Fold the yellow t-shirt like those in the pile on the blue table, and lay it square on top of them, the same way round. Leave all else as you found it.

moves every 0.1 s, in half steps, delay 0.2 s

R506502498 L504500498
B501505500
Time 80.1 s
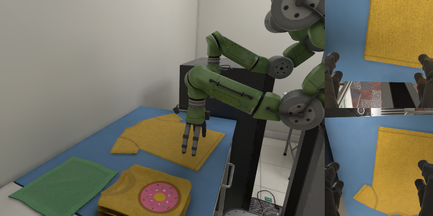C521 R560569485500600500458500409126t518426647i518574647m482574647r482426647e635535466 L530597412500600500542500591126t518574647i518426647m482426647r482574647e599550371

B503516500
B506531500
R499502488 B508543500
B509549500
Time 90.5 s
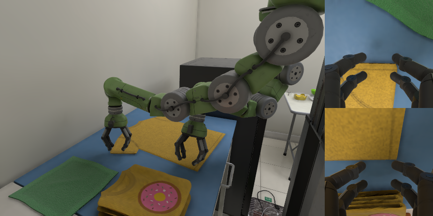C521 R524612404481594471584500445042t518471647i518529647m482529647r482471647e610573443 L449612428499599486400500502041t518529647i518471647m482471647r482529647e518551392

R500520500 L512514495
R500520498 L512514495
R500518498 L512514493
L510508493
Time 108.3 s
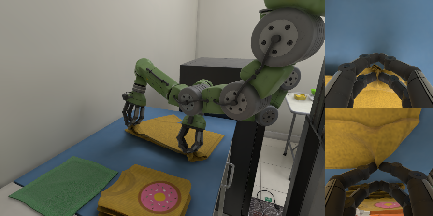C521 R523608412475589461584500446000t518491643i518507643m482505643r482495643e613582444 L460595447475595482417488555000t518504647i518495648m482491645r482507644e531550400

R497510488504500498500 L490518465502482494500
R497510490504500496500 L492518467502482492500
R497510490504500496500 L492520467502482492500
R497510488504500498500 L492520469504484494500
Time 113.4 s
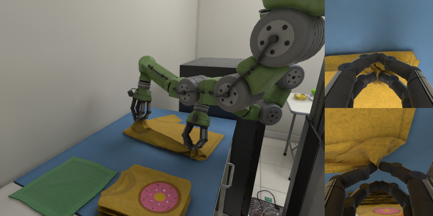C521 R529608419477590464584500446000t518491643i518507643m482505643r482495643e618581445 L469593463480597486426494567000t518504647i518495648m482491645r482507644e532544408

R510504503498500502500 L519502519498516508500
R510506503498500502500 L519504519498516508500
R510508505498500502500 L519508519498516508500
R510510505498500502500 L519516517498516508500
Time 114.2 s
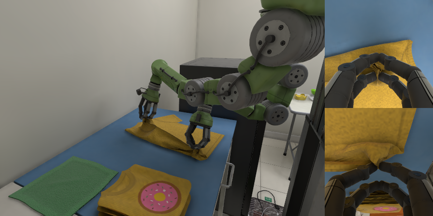C521 R533610422473588460584501445000t518491643i518507643m482505643r482495643e626581444 L475598474466593489444489582000t518504647i518495648m482491645r482507644e539547412

R506508500 L515522513500512506500
R506508500 L515522511500510506500
R506508500498500500500 L515524509498510504500
R506510498 L513524509498510504500
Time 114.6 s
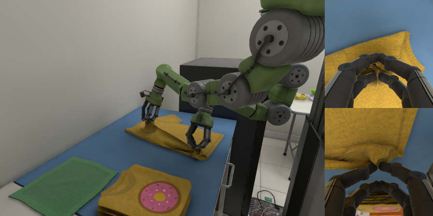C521 R533611423473587459584501445000t518491643i518507643m482505643r482495643e627581444 L477602478462592491451488586000t518504647i518495648m482491645r482507644e541549413

R506510498e470514498 L511524509500508504500e483476521
R506510498e470514498 L514526505500508504500e487478523
R504508498e468508500 L514526503498508504500e486480525
R504510498 L512524501498506504500
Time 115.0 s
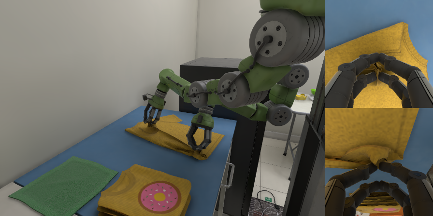C521 R534612424473587458584500445000t518491643i518507643m482505643r482495643e628582444 L479608482459591492457488589000t518504647i518495648m482491645r482507644e543549415

L508514497
hold
hold
L505498490
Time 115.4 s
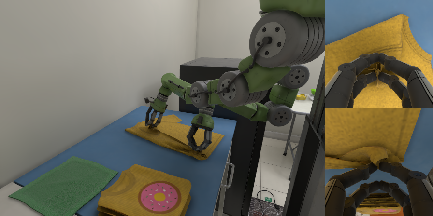C521 R534613424473587458584500445000t518491643i518507643m482505643r482495643e629582443 L480612483457590492460488591000t518504647i518495648m482491645r482507644e544550416

hold
hold
Re464518500 Le479472519
hold
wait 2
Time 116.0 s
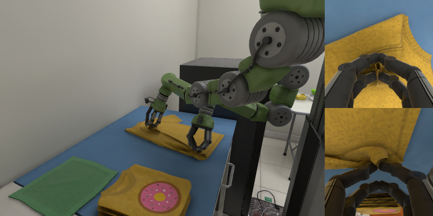C521 R534613424473587458584500445000t518491643i518507643m482505643r482495643e629583443 L480612484457590493460488591000t518504647i518495648m482491645r482507644e544550416

hold
hold
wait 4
R498498494 L499484486500498498500
R497494490 L495468480502494496500
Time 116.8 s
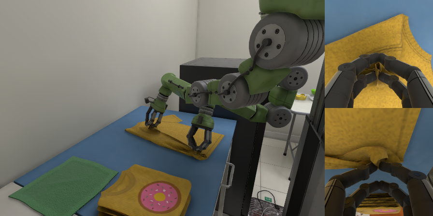C521 R534613424473587458584500445000t518491643i518507643m482505643r482495643e628584443 L480612483457590493460488591000t518504647i518495648m482491645r482507644e544549416

R495492488502500500500 L492460475502490496500
R495494488 L494464472502490496500
R495494488 L494466472502490496500
R497496488 L492470471500490496500
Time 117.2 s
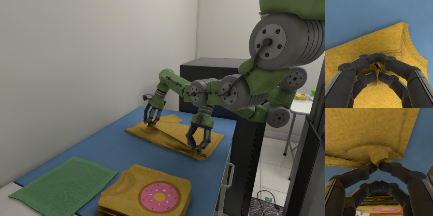C521 R533611423473587459584501445000t518491643i518507643m482505643r482495643e627584444 L478606481460591492455488589000t518504647i518495648m482491645r482507644e543548415

R497496488502500498500 L490472471500490496500
R495498490 L490476469502488494500
R493498488502498498500 L490478467502486494500
R493498486504498498500 L488478465500482492500
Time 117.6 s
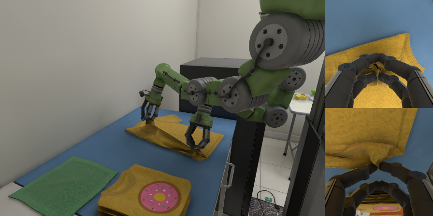C521 R532610421473587459584500445000t518491643i518507643m482505643r482495643e624584444 L476600477463593490448489585000t518504647i518495648m482491645r482507644e541547413

R493498486504500498500 L488480463500482492500
R495498488504500498500 L486482461500482492500
R495498488504500498500 L487484459500482492500
R493500486504500498500 L487484457500482492500
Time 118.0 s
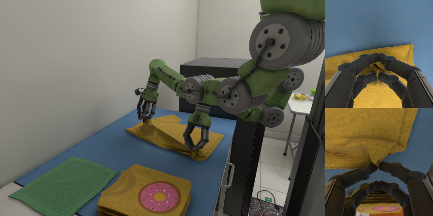C521 R530609419475589461584500446000t518491643i518507643m482505643r482495643e621584445 L473596471470595487438490578000t518504647i518495648m482491645r482507644e537544412

R493500486504500498500 L487486457502482492500
R495500486504500498500 L487492457502482492500
R495502486 L487496459500482492500
R493504486502500498500 L487500459500482492500
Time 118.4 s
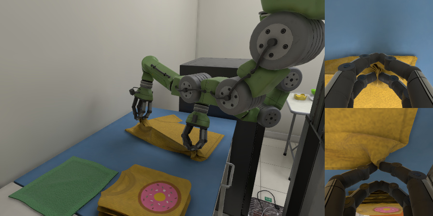C521 R528608417476590464584501446000t518491643i518507643m482505643r482495643e617584445 L469593463477596486427493569000t518504647i518495648m482491645r482507644e534542409

R493504488504500496500 L487500459502484494500
R495502488 L487502457502484496500
R495504488504500498500 L489506457502484496500
R493504486 L489506459502486496500
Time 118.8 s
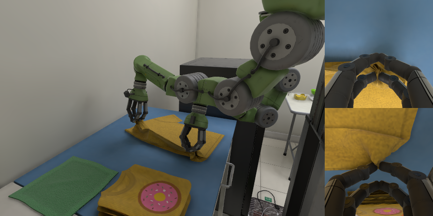C521 R526609415478591466584500446000t518491643i518507643m482505643r482495643e614584444 L465593456484598485419496559000t518504647i518495648m482491645r482506644e530541406

R493504486504500498500 L487508459502486496500
R495506488 L487510459502484494500
R493506486502500498500 L489514459500486496500
R493508486 L487514459500488498500
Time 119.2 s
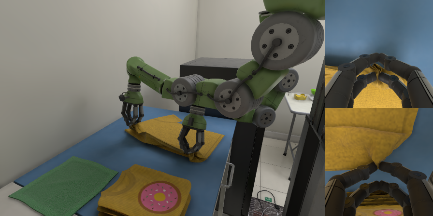C521 R524609413479592468584501446000t518491643i518507643m482505643r482495643e611584444 L461594449489598485413498549000t518504647i518495648m482491645r482506644e527542402

R493510484 L487520457500488500500
R493510484 L487522457498488500500
R495508486 L490522463498490500500
R497508488 L492516471500490500500
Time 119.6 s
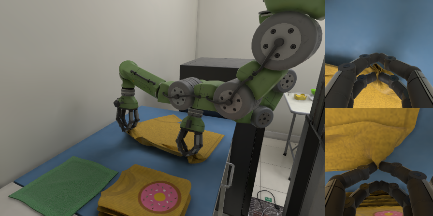C521 R522610410479593468584500446000t518491643i518507643m482505643r482495643e608584443 L457598442492598485409499541000t518504647i518495648m482491645r482506644e524544399

R500506494 L501508484500496500500
R504500500 L508498499500504500500
R510496507 L517486513500512500500
R513494511 L523480523500514500500
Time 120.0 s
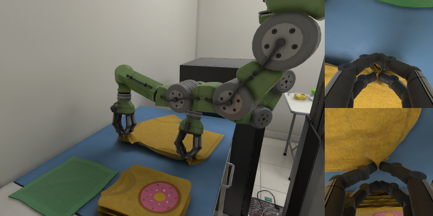C521 R521611409480593468584500446000t518491643i518507643m482505643r482495643e607584443 L455601438494598484407500537000t518504647i518495648m482491645r482506644e522546397

R517496513 L526478532498514502500
R517496513 L526478534498516502500
R513496513 L526482532500516502500
R513498511498500502500 L524488528500516504500
